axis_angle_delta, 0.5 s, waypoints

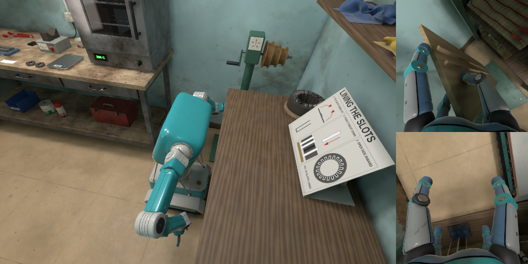R 103 -470 359, -25 1 -97, 86 45 -22, 126, tips 0 -73 123, 72 0 123, 0 72 123, -72 0 123. L 568 416 570, 61 -2 -79, -4 -100 -1, 3, tips 0 5 122, 75 0 122, 0 -12 122, -85 0 118. Base. Camera 272 -837 1605, -11 70 -71, 98 19 3

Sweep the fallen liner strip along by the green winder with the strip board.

right position: 0.0 0.0 0.0; rotation: 0.25 -0.96 -0.10 0.1; thumb: 0.0 0.0 0.0; index: 0.0 0.0 0.0; middle: 0.0 0.0 0.0; ring: 0.0 0.0 0.0
left position: 4.1 0.4 -0.5; rotation: 0.01 -0.76 0.64 4.4; gripper: 0.0; thumb: 0.0 -2.3 -1.8; index: 0.0 0.0 0.0; middle: 0.0 3.4 -2.9; ring: 0.0 0.0 0.0
base: 0.0 0.0 0.0
